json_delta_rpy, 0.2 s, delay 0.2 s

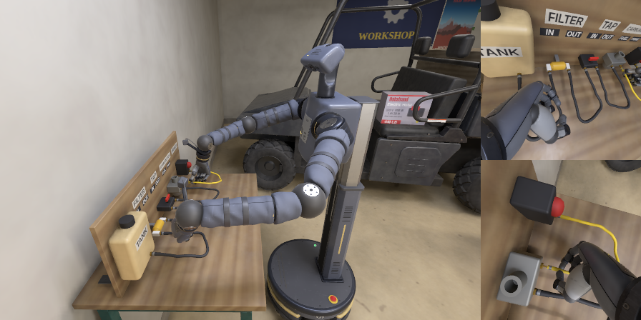R 653 78 60, 39 56 -73, -14 -75 -65, 0, tips 19 37 107, 19 53 108, 7 45 62, -10 43 55, -23 42 50. L 562 416 117, -32 -70 -64, -91 3 42, 11, tips 18 -28 107, 17 -65 108, 7 -43 74, -10 -40 66, -22 -39 59. Base. Camera 375 1025 655, 4 -90 -44, -100 -3 -2

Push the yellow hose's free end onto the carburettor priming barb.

{"right": {"position": {"x": 7.3, "y": -1.0, "z": 0.1}, "thumb": {"thumb_x": 0.9, "thumb_y": 5.1, "thumb_z": -5.1}, "index": {"index_x": 1.1, "index_y": -3.9, "index_z": -5.1}}}
